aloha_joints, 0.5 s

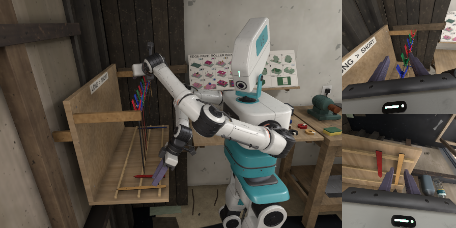R joints 108 -11 -107 78 -99 75 -84, 516 117 1014, 50 -3 -87, 7 100 0, 34. L joints 115 11 -71 61 -57 56 -19, 539 -157 1422, 23 -90 -37, -97 -24 0, 64. Torso joints 400. Base. Camera 499 900 1658, -8 -92 -39, -99 11 -5
[2.000, 0.187, -1.245, 1.062, -0.997, 0.969, -0.336, 0.50, 1.886, -0.199, -1.871, 1.363, -1.722, 1.313, -1.468, 0.26, 0.400, 0.000, 0.000, 0.000]

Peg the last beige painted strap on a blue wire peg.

[2.021, 0.167, -1.266, 1.033, -1.000, 1.017, -0.320, 0.50, 1.853, -0.207, -1.897, 1.337, -1.744, 1.288, -1.473, 0.26, 0.400, 0.000, 0.000, 0.000]
